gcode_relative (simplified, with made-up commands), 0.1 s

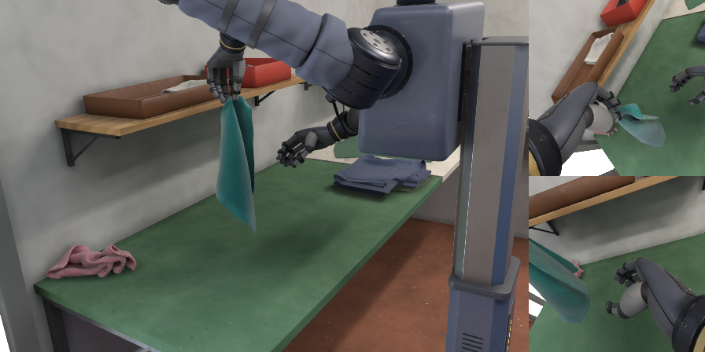R 413 -118 252, 33 71 -62, 91 -41 2, 46, tips 15 16 124, 21 77 125, 4 78 125, -13 78 122, -28 80 109. L 471 26 443, 0 1 -100, -84 54 0, 0, tips 17 -47 121, 22 -60 126, 5 -60 126, -13 -51 122, -28 -53 110. Base. Camera -252 993 647, 53 -79 -32, -84 -54 -5

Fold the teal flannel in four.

T1 G91 G1 X0.9 Y3.3 Z-0.1 A1.0 B-0.2 C-1.7 S46.7
T2 G91 G1 X0.1 Y-2.7 Z0.0 A0.0 B0.0 C1.2 S0.0
